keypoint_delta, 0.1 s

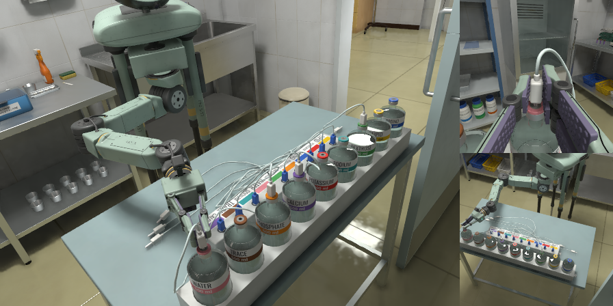R -110 443 448, 32 7 -95, -95 -1 -32, 14. Base. Camera 666, -6 53 84, 99 12 0

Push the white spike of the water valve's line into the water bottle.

R501508499487504496513504505
